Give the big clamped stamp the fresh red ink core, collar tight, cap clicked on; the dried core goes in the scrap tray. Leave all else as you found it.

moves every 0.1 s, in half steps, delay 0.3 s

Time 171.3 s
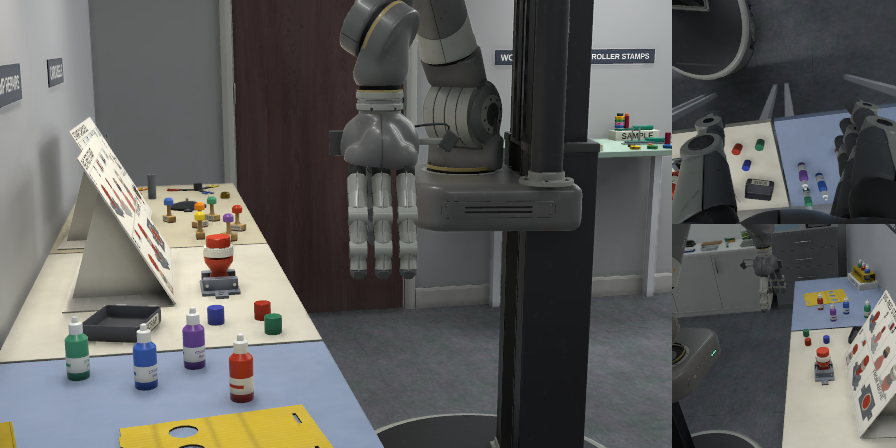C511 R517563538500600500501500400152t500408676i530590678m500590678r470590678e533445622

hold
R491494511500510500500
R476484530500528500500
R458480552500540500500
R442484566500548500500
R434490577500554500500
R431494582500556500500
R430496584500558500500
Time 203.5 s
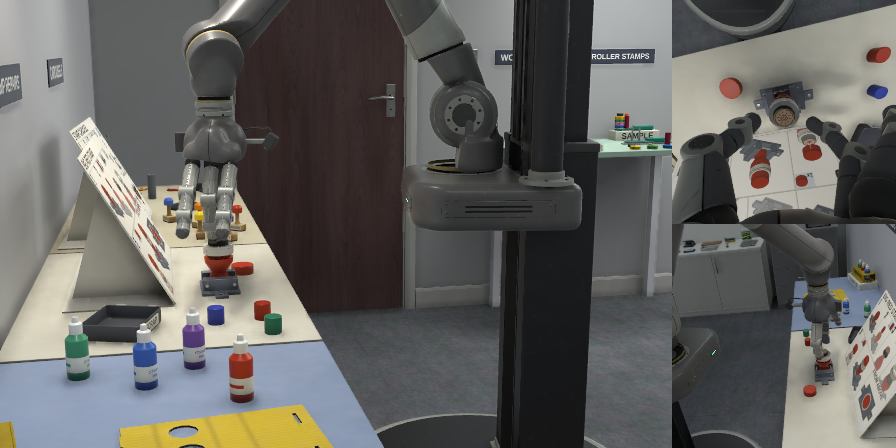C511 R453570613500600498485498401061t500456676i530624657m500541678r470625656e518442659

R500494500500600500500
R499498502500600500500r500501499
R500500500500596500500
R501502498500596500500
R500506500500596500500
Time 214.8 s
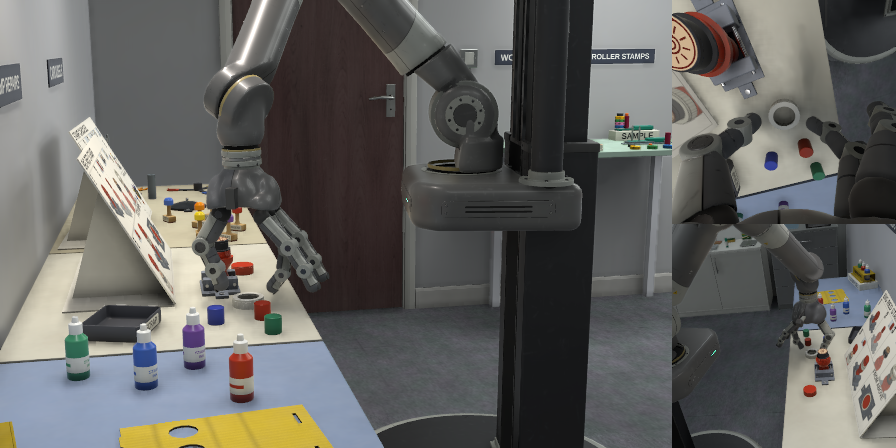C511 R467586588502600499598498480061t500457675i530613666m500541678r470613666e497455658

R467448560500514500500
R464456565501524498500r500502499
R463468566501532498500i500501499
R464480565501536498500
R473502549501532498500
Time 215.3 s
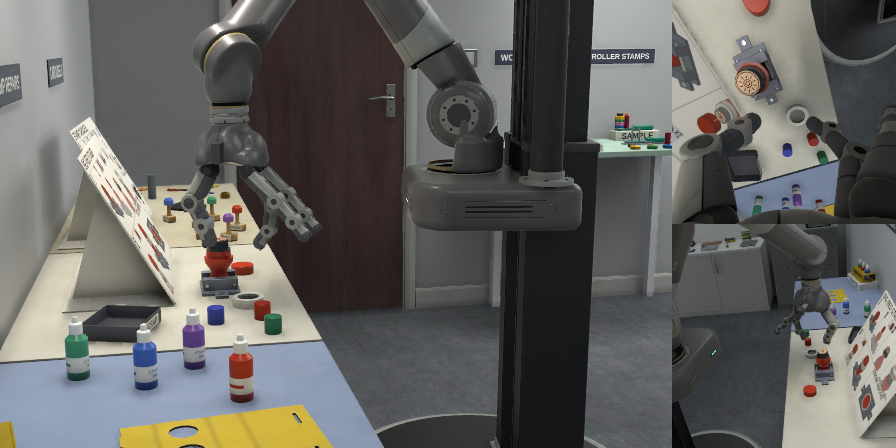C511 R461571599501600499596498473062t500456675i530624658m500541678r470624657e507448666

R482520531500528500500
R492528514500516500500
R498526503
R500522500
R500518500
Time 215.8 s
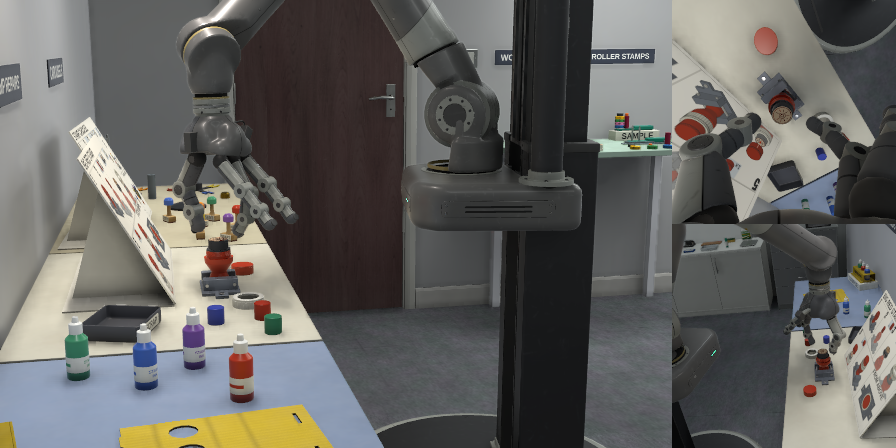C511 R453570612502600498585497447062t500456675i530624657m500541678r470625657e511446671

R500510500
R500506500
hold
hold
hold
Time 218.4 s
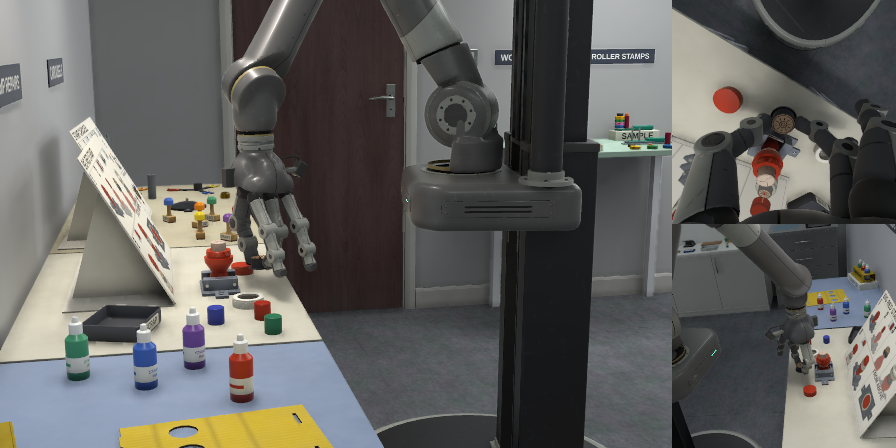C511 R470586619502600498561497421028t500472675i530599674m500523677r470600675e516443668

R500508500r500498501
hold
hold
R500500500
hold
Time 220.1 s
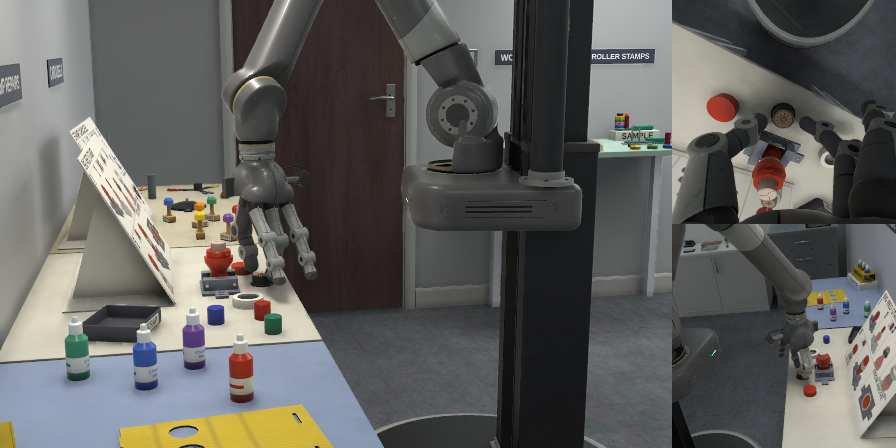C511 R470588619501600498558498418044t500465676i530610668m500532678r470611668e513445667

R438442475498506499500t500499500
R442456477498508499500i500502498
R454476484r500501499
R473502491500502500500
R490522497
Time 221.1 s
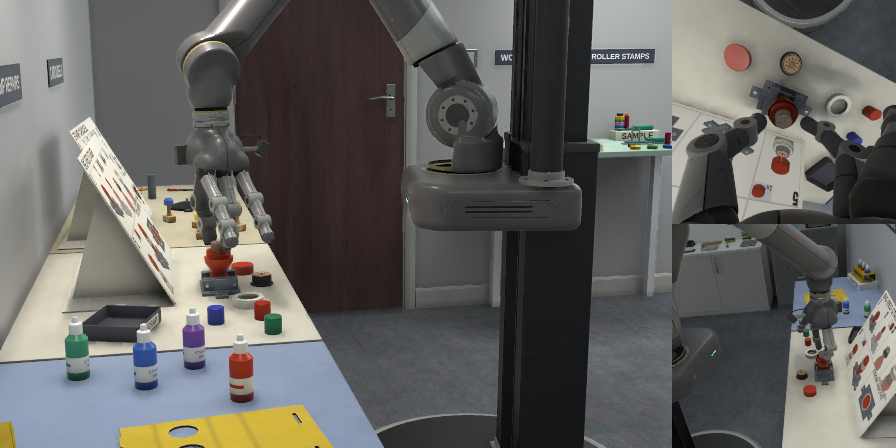C511 R453575612503600496552495415045t500464676i530624657m500533678r470624657e510446668

hold
Rt500504500m500496500
R500498500500502500500t500511500m500489500
Rt500511500m500489500
R500500500500502500500t500511500m500489500
Rt500501500m500499500
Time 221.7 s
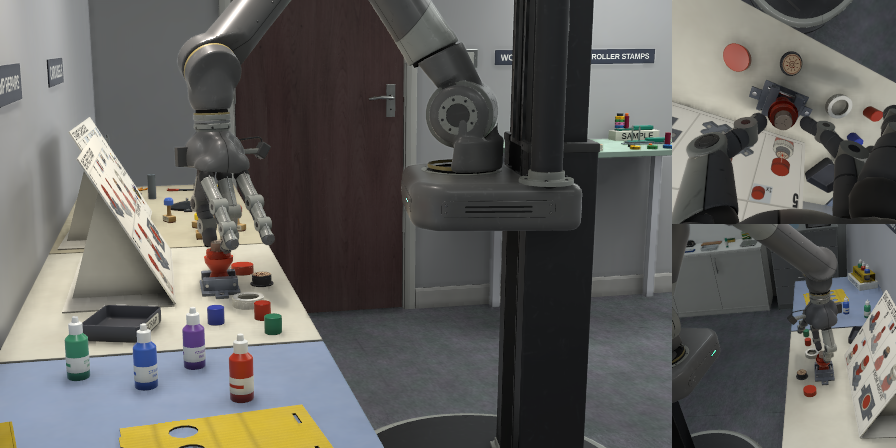C511 R453576612502600496552495414042t500466676i530624657m500531678r470624657e510446668

R500500500500502500500t500503499i500498502m500494498r500498502
R500494500t500506498i500494505m500490496r500493506
R500488500t500509498i500493506m500487496
R500482500t500508498i500492506r500492506
R499476497i500492506r500492506
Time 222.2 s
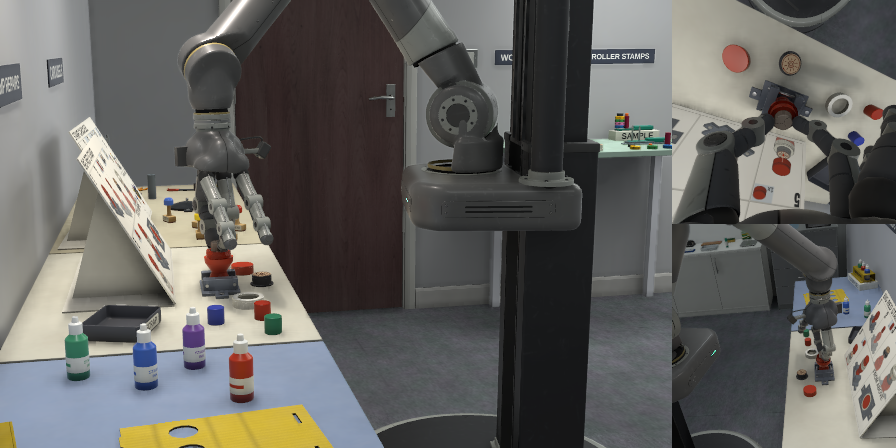C511 R453576612502600496550496413022t500475675i530624658m500521677r470624658e510446667

R499474478t500508497i500492506r500492506
R499476455i500492505r500492505
R496486428501502498500i500492505r500492505
R491496409500504500500t500507498i500492505r500492505
R480504404i500492505m500488496r500492505
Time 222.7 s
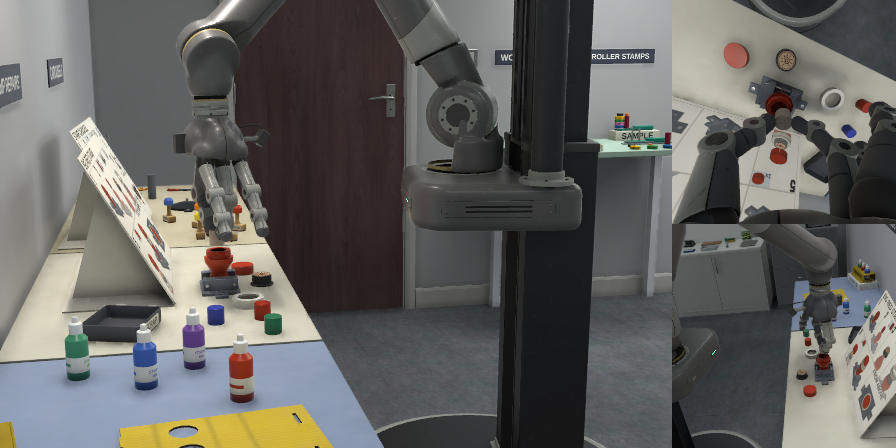C511 R453570609502600496550495413020t500476675i530612667m500520677r470611667e512445667

R472506407500502500500i500492504r500492504
R460510411500504500500i500492504
R450514415i500494503r500496502e442554452
R442516422499502502500i500496502m500489496r500496502
R437518426499504502500
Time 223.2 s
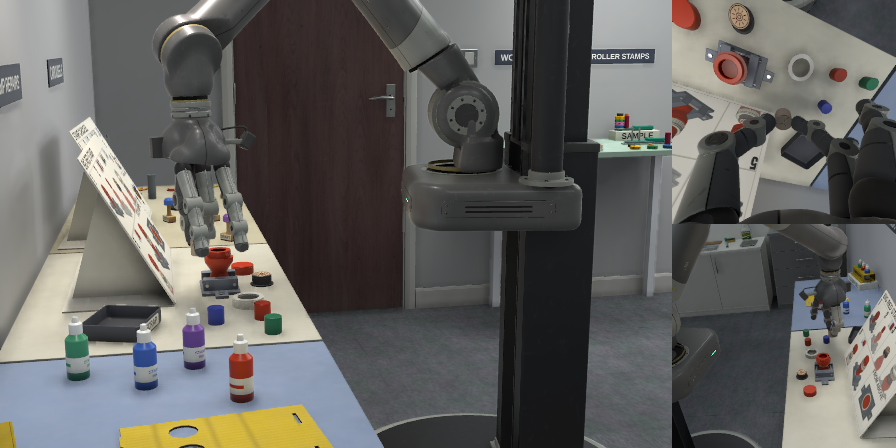C511 R448570585503600497547496412020t500476675i530600674m500519677r470599674e502451656

R441518430
R446520438499502502500
R457520451
R469520463499502502500
R482514480
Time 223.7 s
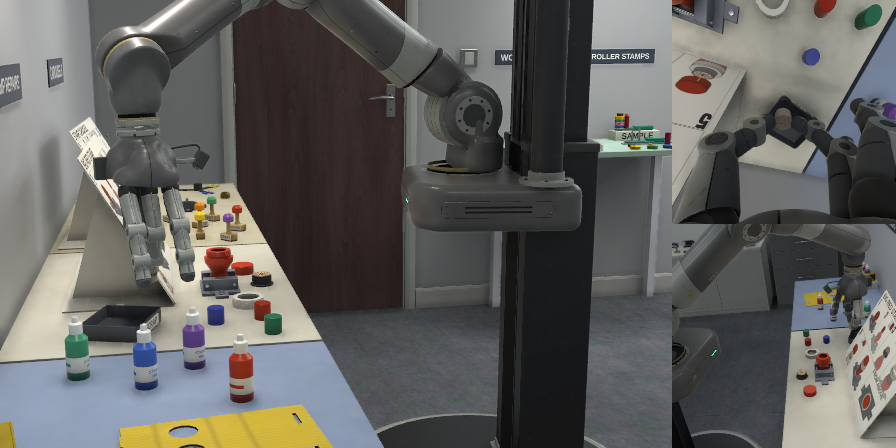C511 R433574563503600497545496411020t500476675i530595676m500519677r470595676e488468640

R491510492497502501500
hold
hold
R502500501499500502500
hold
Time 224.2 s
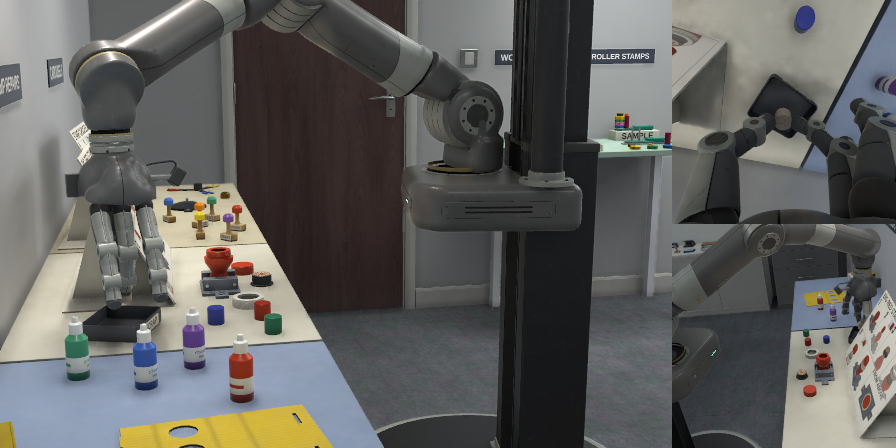C511 R426579556503600496543496410020t500476675i530595676m500519677r470595677e483478632

hold
R500506500500512500500
R502516501500522500500
R502526501500516500500
R502530501
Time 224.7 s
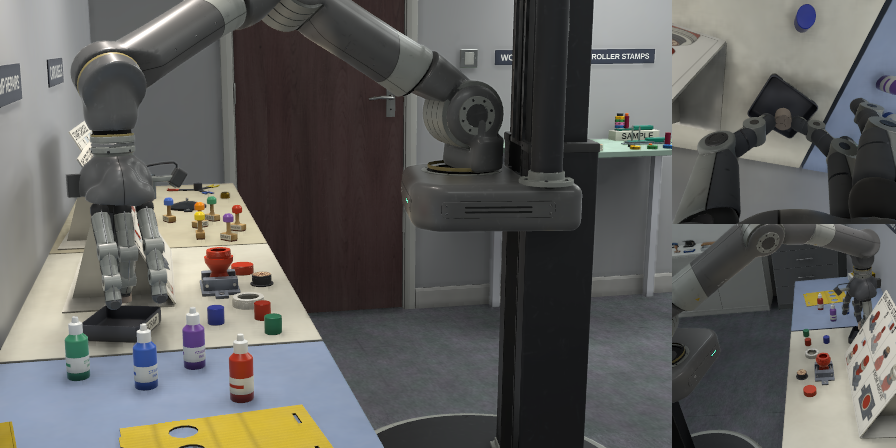C511 R426579556502600496542495409020t500476675i530595676m500519677r470595677e483477632

R500532500
R500528500
R499520502
R501512503
hold
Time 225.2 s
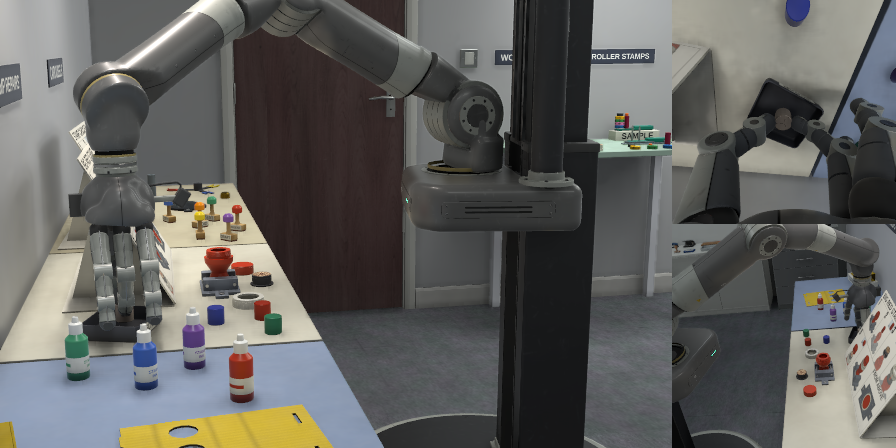C511 R427587556502600496533496406020t500476675i530595676m500519677r470595677e482480631

R500500500
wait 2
Rt500506498m500492497
R500500500500498500500t500502499m500497499
R500498500t500499500m500501500
Rt500498500m500502500
R500494500t500496500m500503500
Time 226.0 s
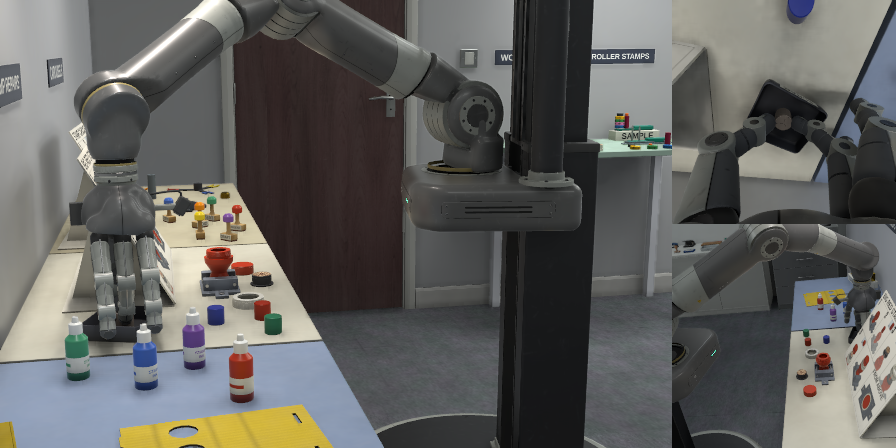C511 R427589556501600496533495406020t500476675i530595676m500520677r470595677e481481631

R500488500t500495500m500504500
R500480500t500495500i500514492m500506500r500515492
R503474502500498500500t500497500i500517491r500519489
R522472506500492500500i500517490r500519489
R544476512500486500500i500515490r500516489
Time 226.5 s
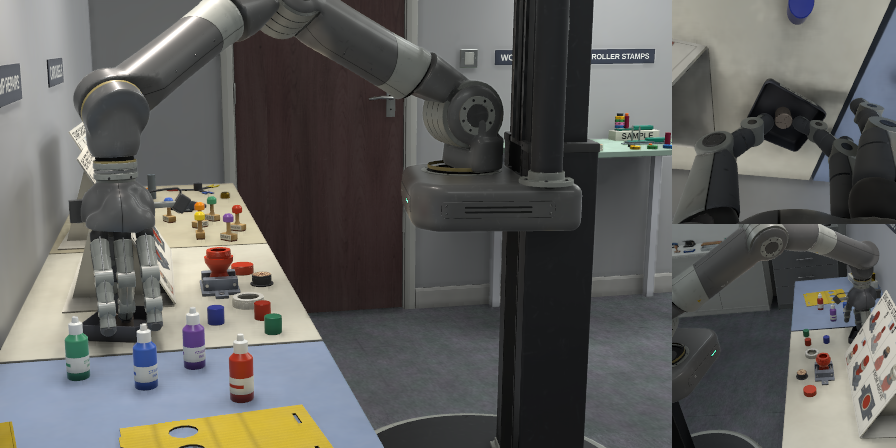C511 R427587556501600496534495406027t500473675i530595676m500523677r470595677e482480631

R566484518500484500500i500513490r500512491
R582490523500480500500i500510492
R590494525501478498500i500506495r500504496e528452535
R591496526501478498500r500503497e527458532
R590500525501476498500r500503497
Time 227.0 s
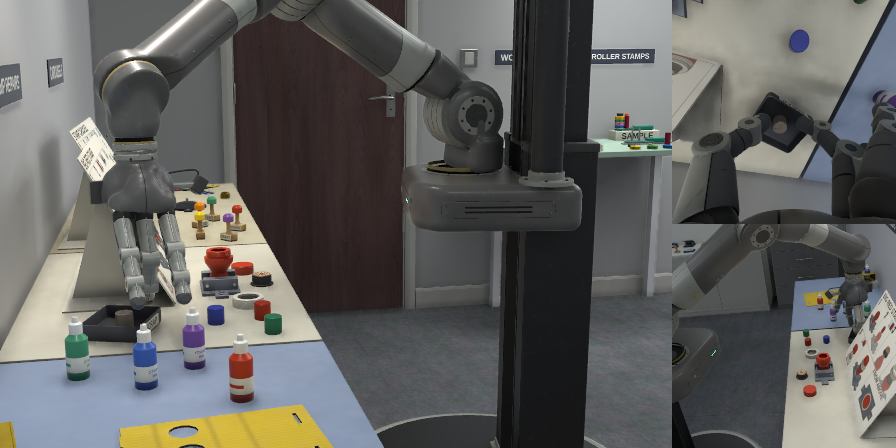C511 R436581559502600496542495409035t500470676i530618662m500528678r470620661e486472636

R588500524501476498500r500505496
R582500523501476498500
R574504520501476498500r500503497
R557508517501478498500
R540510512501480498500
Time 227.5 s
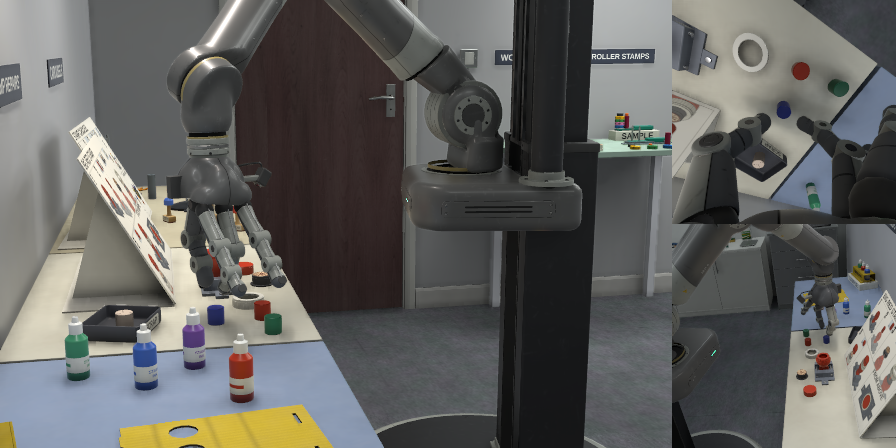C511 R460581566502600496561496421035t500470676i530624657m500528678r470622660e495459644

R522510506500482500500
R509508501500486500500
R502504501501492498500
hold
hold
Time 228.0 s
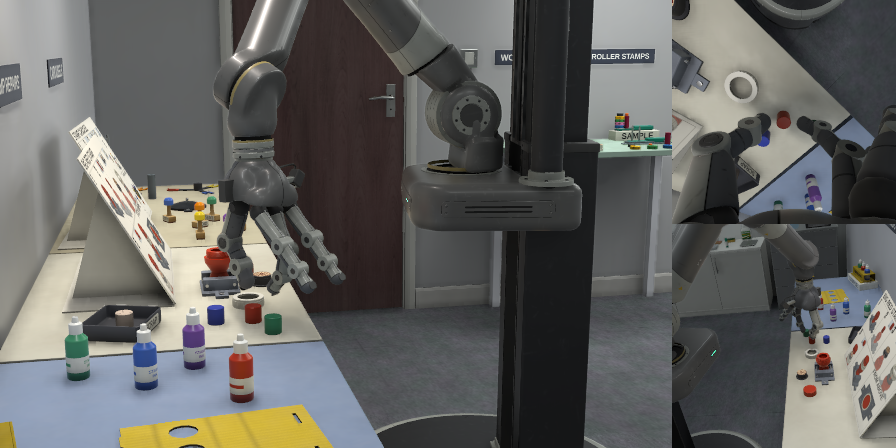C511 R474583570503600497576496436035t500470676i530624657m500528678r470625657e500455647

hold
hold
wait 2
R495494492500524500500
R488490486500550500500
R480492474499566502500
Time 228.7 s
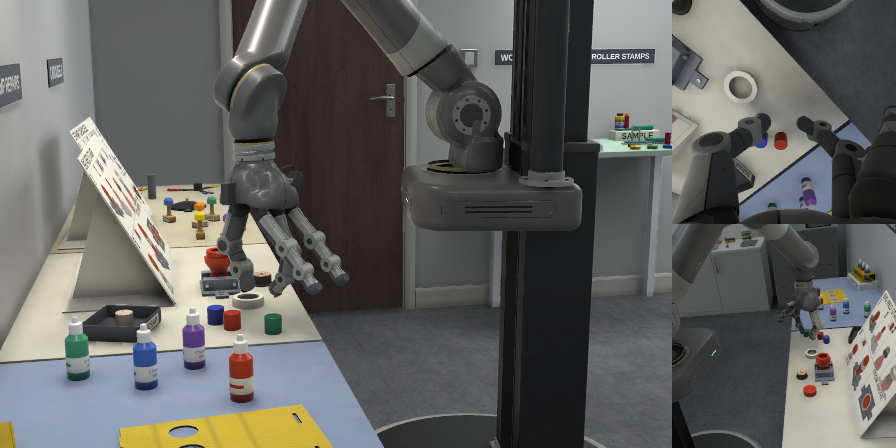C511 R475583570504600498579496438035t500470676i530624657m500528678r470625657e499455647

R473496468499574502500
R470502464500576500500
R470506464500574500500
R477510472500568500500
R483514481499556502500
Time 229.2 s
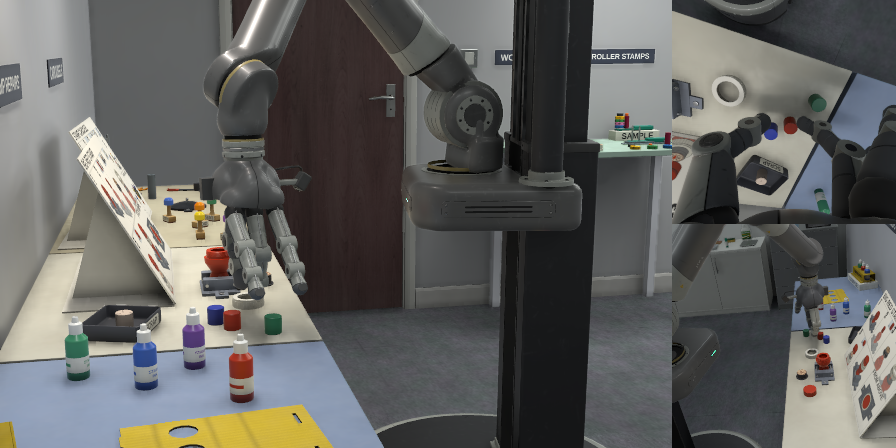C511 R469582564501600496535496406035t500470676i530624657m500528678r470625657e501455641

R492520490497532501500
R499524497
R500522500
R500518500
R500512500500500500500
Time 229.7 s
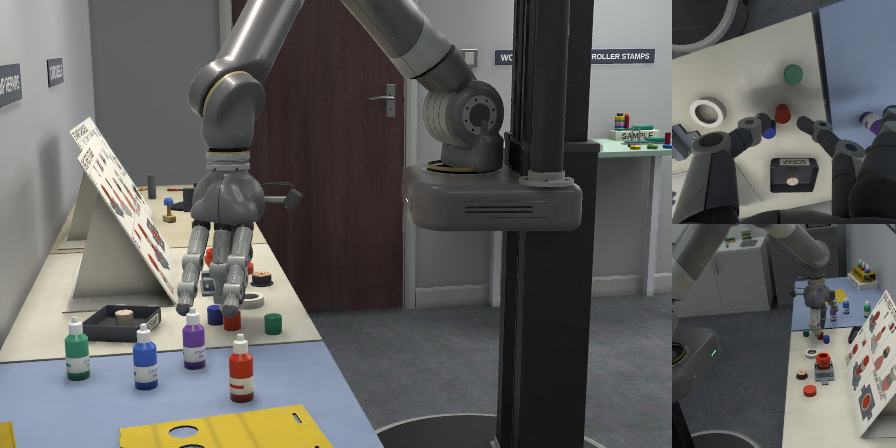C511 R465586558500600496486496401035t500470676i530624657m500528678r470625657e500458633

hold
R500500500
R500500500
hold
hold
Rt500503500m500497500
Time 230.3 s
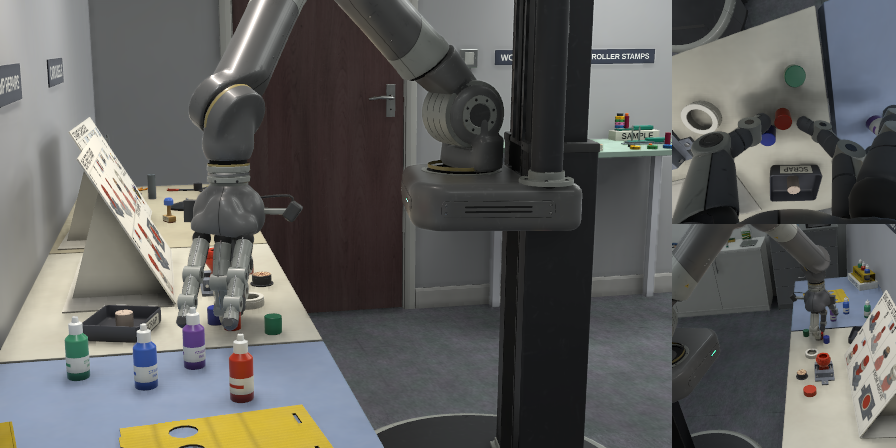C511 R465590558500600496487496401035t500470676i530624657m500528678r470625657e499460632

R500500500500498500500t500511500m500489500
hold
Rt500502499i500499501m500497499r500498501
R500498500500498500500t500504498i500494505m500493497r500493506
Rt500507497i500493506m500488495r500493506
R500490500i500492506r500492506
R501478503i500492506r500492506
